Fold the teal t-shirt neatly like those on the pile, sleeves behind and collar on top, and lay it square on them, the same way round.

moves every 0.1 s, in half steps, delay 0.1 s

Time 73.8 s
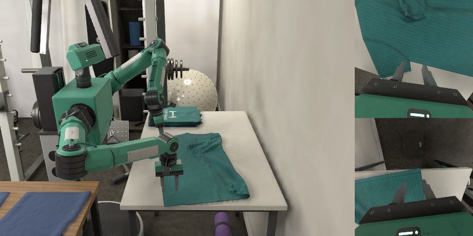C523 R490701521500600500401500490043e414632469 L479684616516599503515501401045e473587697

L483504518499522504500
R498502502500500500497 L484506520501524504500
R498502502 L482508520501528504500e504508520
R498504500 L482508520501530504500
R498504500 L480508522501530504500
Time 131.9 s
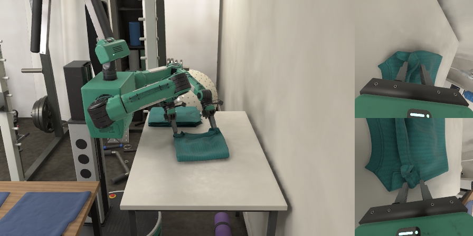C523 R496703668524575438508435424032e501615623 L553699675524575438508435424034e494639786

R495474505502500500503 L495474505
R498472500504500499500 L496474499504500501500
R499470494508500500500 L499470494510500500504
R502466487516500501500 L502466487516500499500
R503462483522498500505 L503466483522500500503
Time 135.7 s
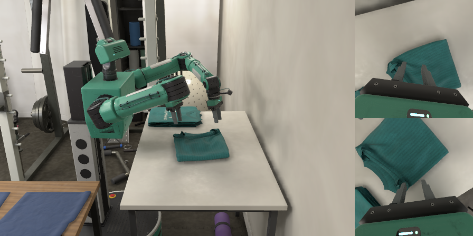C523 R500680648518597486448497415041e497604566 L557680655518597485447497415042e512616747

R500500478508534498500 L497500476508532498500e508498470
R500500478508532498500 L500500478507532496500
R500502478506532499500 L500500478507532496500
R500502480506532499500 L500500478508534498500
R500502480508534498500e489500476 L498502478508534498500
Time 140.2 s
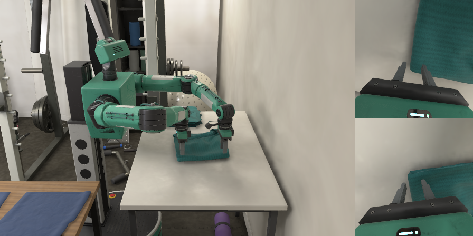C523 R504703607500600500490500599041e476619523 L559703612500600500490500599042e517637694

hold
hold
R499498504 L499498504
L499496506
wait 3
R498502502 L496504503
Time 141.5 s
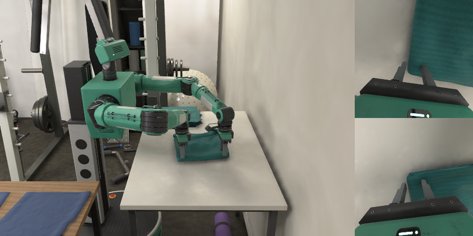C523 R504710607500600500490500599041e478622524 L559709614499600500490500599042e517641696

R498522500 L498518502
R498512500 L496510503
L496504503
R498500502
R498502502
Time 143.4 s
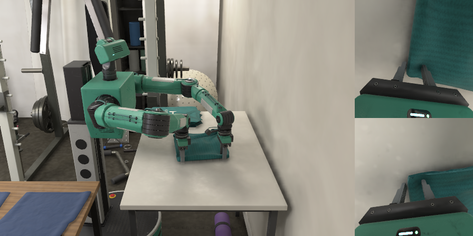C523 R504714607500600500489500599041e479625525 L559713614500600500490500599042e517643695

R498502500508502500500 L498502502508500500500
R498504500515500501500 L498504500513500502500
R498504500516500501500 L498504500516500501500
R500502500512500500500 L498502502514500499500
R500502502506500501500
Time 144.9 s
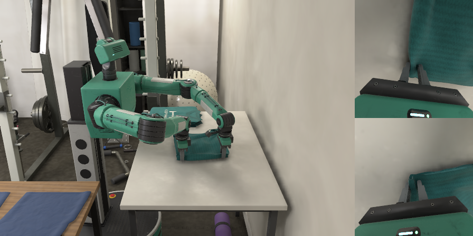C523 R503714610499599513490487599015e475628521 L559713617499599512490488599016e516643690

R498502509498500500494 L498502509500500500493
R498500509 L498502509
R498502509500500500494 L498502511500500500494
R497502507500500500494 L498502511500500500494
R497502507500500500495 L498502509
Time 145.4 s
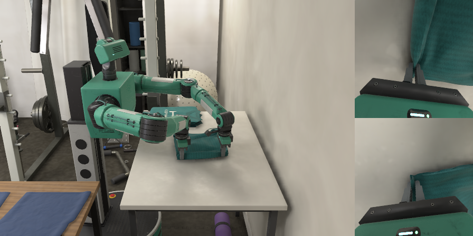C523 R503714611499599513490487599009e476628522 L559713618499599512490488599007e516642692

R499502504498500500495
hold
hold
R498502502
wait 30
R498496502 L499498504
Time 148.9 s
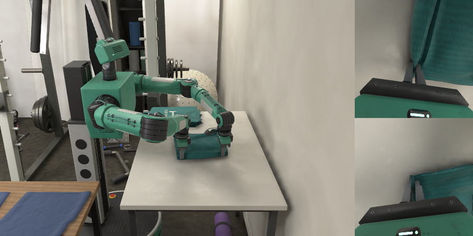C523 R503714612499599512490488599008e477628522 L559713619499599512490488599007e517642693

R498490502 L499492504500498500500
R497480507500498500500 L497480507
R496472509 L498470509
R496462511500498498500 L496460511500498500500
R496456511 L496456511
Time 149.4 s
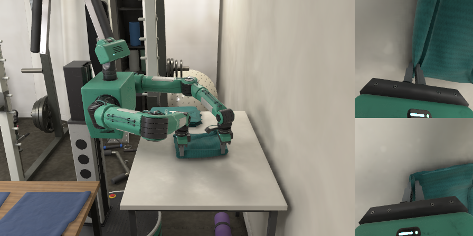C523 R503709613499599512489488599008e477626522 L559709620499599512489488599007e517641694

R495454513500498500500 L496454511
R495452513 L496454513500498502500
R497450515500498500500 L497450515
R496448519e502468512 L497448517498500500500e499470516
R495444524496498501500 L496444521496500499500
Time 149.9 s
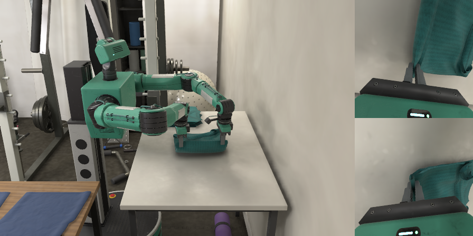C523 R502696616499599512488488599008e476619524 L558695623498599512488488599007e518633699

R493438528494500499500 L495438527494500499500
R494432530494500499500 L494432530494500499500
R494430530492500500500 L496430529492500500500
R494430532492498500500 L496428531492498500500e499466543
R494430532492500500500 L497430535492498500500e497466546
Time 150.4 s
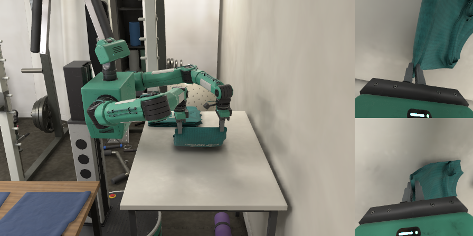C523 R502679623500600506487494599008e479607532 L557678630499600505488495599007e518624711

R496430529492500500500 L497430535492500500500e496468542
R496432529492498500500 L499432533492500500500
R497434527492498500500 L499434533492498500500
R499434527491498498500 L501434536492496500500
R500434529489496498500e502456542 L502434540491496498500
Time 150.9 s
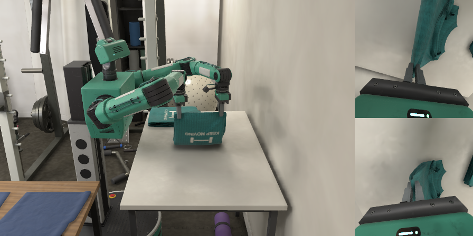C523 R502661630501600498487502599008e481596542 L557660639500600497486503599007e517616722

R500434529489492498500e503458544 L500434541491494498500
R502434528489492498500e502462542 L500434543489492498500
R505436525489490498500e502466542 L502434542489490498500
R506440521489490498500 L504438540489490498500
R506442517489490498500 L503442536491490498500e486476533
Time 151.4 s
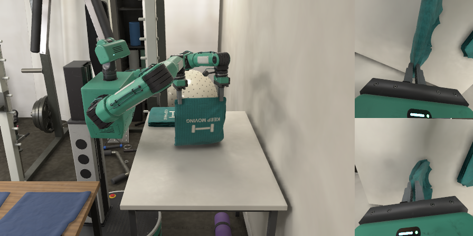C523 R503646637503599490480511597008e480587551 L558645649502599489480511597007e514611732

R505446513491488498500 L504446532491488498500e488480529
R507452507491486498500 L504450530491488498500e489486527
R512456500491486498500 L505456525491486498500
R519458494489484496500 L509458523491484498500
R526460489489482496500 L514460520491480496500
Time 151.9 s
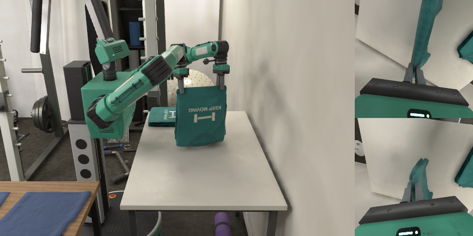C523 R507632639507598481468520593008e479580559 L560631657506598481468520593007e510606742

R533462483491478496500e487480509 L520460520491478496500
R542464475491476494500e478474504 L522462520491476496500
R547464472491474494500e484482501 L524464518491474494500
R553466469491474494500e482482502 L528466517491472494500
R557468468491472494500e484484501 L529470514491472494500
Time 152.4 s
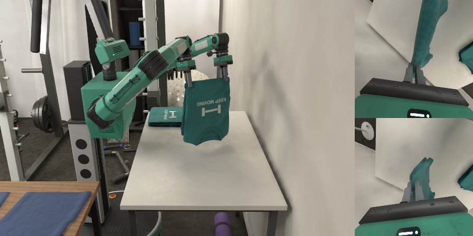C523 R519623632515596476450529582008e475575560 L566622662515596475450529581007e508603746

R559472468490472492500 L529474511493474493500
R557476468493474493500 L528476509493474493500
R555480468494474493500 L526480505495474495500
R553484469494476493500 L523484503495476495500
R551488471494476493500 L520488500497476495500
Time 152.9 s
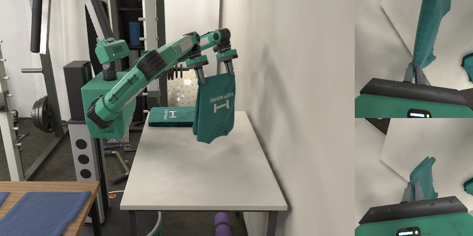C523 R534617624526593474434537566007e475576558 L574617664526593474434537565007e507601746

R554490473495476495500 L520490500497476495500
R558490472495476495500 L522490496496476493500e499488486
R561492469496476493500 L521490494494474493500e501488484
R563492469496474493500 L521492494496474493500e500490482
R565492468496474493500 L521494494497474495500
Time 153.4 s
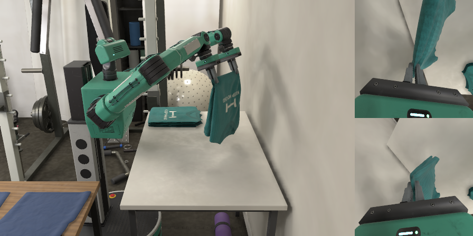C523 R550615617536591478423542548007e477581554 L580615664536590478423543548007e507598743

R565492468496474493500e510518490 L521494492497474495500
R561492469496476493500e508516490 L521494492496476493500
R556494472496478493500 L517492493496478493500
R552494475496478493500e519530492 L515492495499480494500
R545494479499482494500 L513494495499482494500
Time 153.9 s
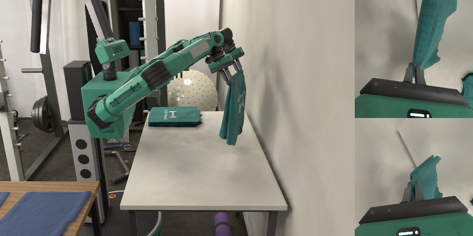C523 R567614609545588484417548529007e480586552 L586614662545588484417548530007e507596738

R537496482499486494500 L509496494499484496500
R524496489499490496500 L505496497497490496500
R513496493498492498500 L502496500500494498500
R505496497500496498500
L498498500500498500500
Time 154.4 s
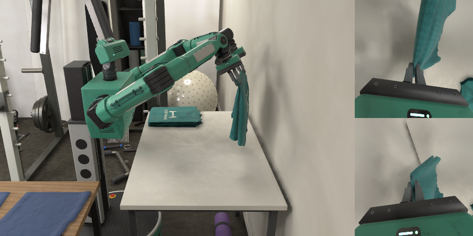C523 R574614606548587488416550522007e481589551 L588613661548587487416550522007e507595735

hold
hold
hold
hold
hold
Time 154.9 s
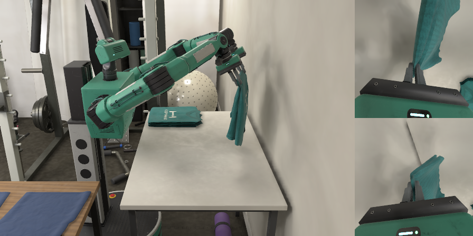C523 R574614606549587488416550522007e481589550 L588613661548587487416550522007e507595735

R494496501 L496498501
hold
L496498501
R498498500
hold
hold
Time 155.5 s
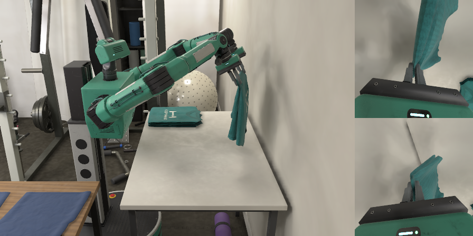C523 R573614606549587488416550522007e481589550 L588613660548587487416550522007e507595736

hold
hold
hold
hold
hold
hold
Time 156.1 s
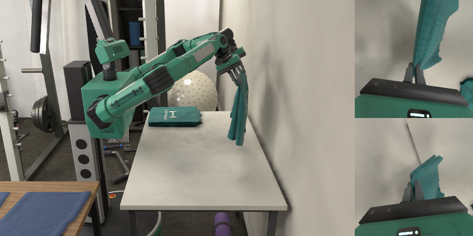C523 R573614606549587488416550522007e481589550 L588613660548587487416550522007e507595736

hold
hold
hold
B497504502
B492511505
B485519509
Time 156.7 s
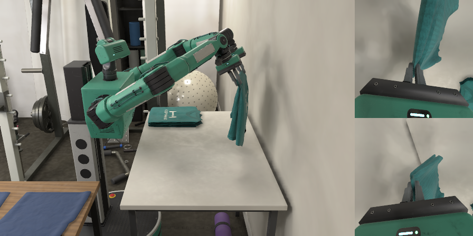C523 R573614608548587489416550522007e481589553 L588614662548587488416549522007e505595738

B478527513
B471534517
B466541519
B463545522
B459549524
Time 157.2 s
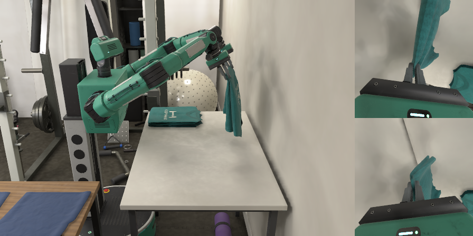C523 R561613640549586491415550516007e473588578 L572613695549587491415550516007e486595765

B457552526
B455554526
B455554526
B456552526
B459550525
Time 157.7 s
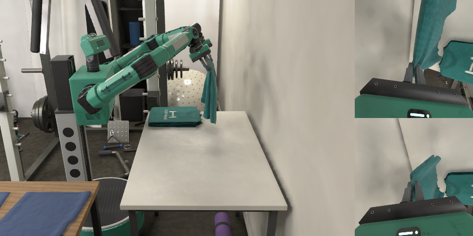C523 R541613685550586496414550508007e459589615 L546613741550587495414550508007e454595802

B462546523
B466541520
B471535517
B477529514
B484521510
